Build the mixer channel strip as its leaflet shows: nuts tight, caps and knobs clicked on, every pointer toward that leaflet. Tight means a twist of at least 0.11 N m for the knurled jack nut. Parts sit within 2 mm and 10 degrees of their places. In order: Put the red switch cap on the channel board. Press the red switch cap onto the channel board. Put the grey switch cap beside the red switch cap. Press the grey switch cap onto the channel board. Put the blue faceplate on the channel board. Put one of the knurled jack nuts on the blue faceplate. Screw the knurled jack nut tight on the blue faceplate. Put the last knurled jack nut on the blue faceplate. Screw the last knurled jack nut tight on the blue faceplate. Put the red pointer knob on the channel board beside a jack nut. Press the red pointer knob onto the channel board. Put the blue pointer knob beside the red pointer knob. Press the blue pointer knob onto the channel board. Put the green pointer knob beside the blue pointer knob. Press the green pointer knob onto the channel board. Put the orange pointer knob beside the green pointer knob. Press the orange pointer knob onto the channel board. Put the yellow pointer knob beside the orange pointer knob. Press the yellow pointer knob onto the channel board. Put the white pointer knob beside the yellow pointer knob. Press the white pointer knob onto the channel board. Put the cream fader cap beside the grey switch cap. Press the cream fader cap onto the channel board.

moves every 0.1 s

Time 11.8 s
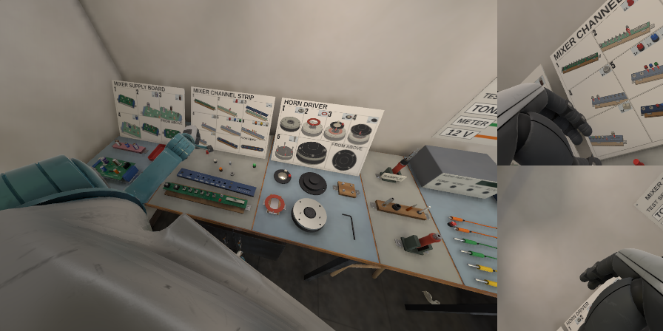C549 R622548268419490558558498581096t515488623i521606624m504606625e600590174 L447624388498591541520540411026t515474624i523433626m506433625e412600284 E535550

B514489501
hold
hold
hold
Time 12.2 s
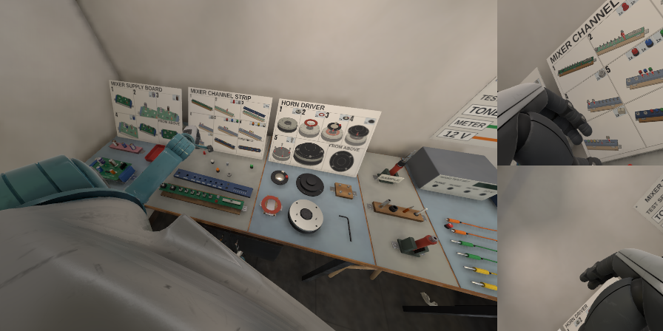C549 R622548268419491558558497581096t515488623i521606624m504606625e604590175 L447625388498591541520540411026t515474624i523433626m506433625e416600285 E535550

hold
hold
hold
hold
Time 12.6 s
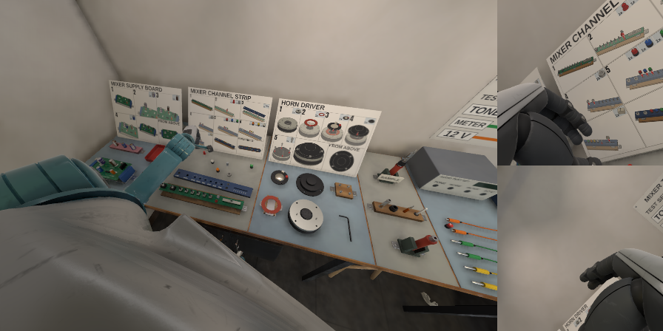C549 R622548268419490558558497581096t515488623i521606624m504606625e603590174 L447625388498591541520540411026t515474624i523433626m506433625e415600284 E535550

L499506509494494497500
L498513520487488495500
L497523530481483494500
L496532534479480494500
